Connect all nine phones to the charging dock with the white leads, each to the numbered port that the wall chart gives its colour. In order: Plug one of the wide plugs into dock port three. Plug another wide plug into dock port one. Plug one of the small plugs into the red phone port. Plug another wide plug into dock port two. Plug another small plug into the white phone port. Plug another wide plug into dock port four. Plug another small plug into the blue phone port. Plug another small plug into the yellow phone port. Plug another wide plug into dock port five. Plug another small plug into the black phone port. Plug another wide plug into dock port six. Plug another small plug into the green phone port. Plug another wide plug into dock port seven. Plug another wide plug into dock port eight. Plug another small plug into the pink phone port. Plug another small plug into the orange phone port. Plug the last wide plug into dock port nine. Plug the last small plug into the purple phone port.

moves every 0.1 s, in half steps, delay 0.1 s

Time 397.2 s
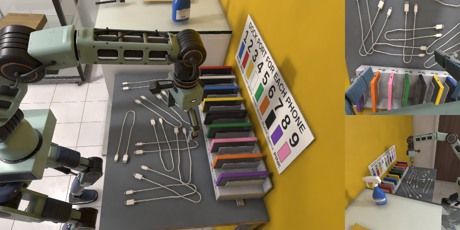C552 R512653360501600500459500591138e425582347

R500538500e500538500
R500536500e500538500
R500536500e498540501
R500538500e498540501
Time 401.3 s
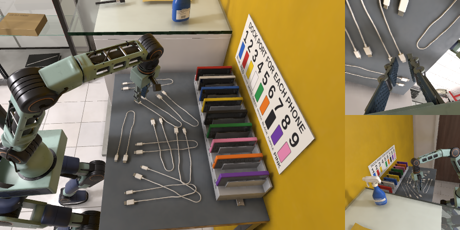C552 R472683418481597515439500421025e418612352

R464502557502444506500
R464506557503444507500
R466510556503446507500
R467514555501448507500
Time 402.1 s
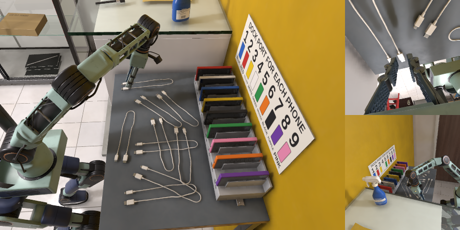C552 R458687441467594496512500401025e433625371

hold
R500500500500500500500
hold
R500502500
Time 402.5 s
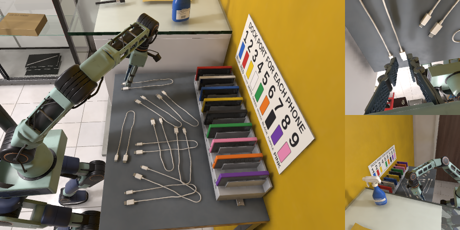C552 R457687443466594495517501401025e434626372

R499512498500496500500
R499522498500492500500
R496528498500494500500
R496530498500496500500
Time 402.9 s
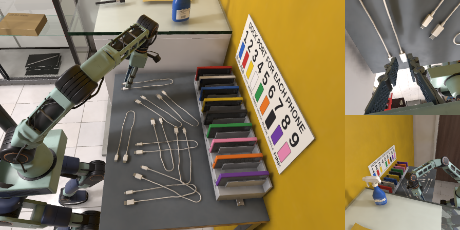C552 R457689443466594494520500402025e434627372

R497524497
R499516498500498500500
R500506500
hold
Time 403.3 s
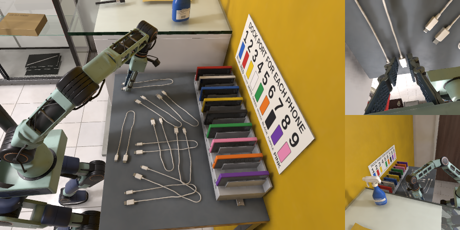C552 R456695442467594493522500403025e435627372

R500500500
hold
R500500500500500500475
hold
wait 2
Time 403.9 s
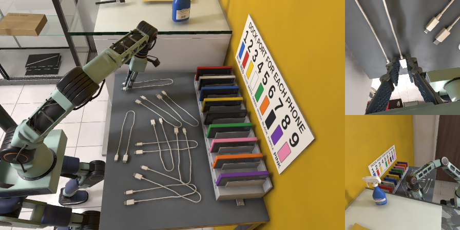C552 R456695442467594493522500403016e435627372

hold
hold
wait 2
R502496499500504500500
R506490498500508500500
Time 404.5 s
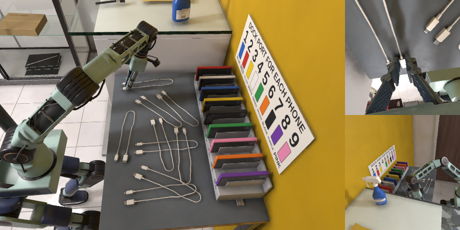C552 R456695442467594493522500403015e435627372

R515484493500520500500
R524484488500532500500
R533490484500544500500
R537494483500554500500
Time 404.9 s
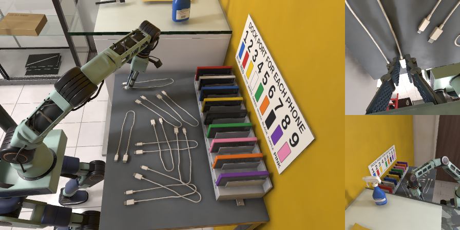C552 R459692441466594498508500400015e434626369

R542496482500556500500
R542496482500556500500
R542496482500556500500
R539496481502554499500
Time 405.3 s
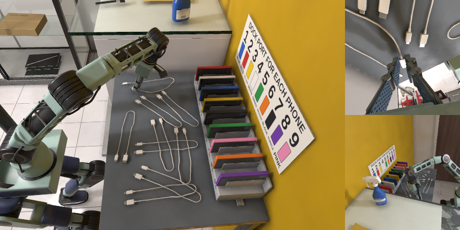C552 R468691437467594512466500406015e432623363

R539498481500556500500
R539498481500556500500
R540498483500556500500
R537498483500556500500
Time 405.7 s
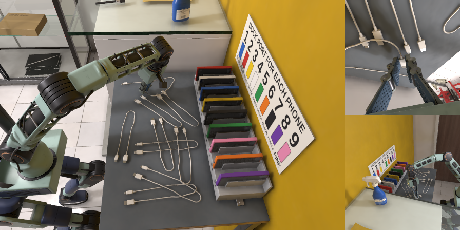C552 R477690433475594525430500429015e429620357

R537498483500556500500
R537498483500554500500
R537498483499556498500
R539498484499556498500
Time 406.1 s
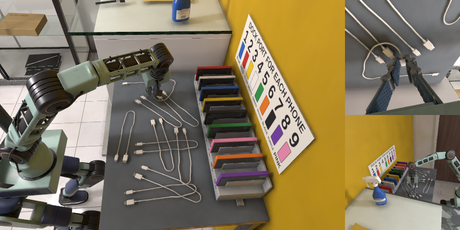C552 R485690429487593533406500465015e424616354

R537496485500556500500
R539498484500556500500
R537498485499554498500
R537498485499556498500
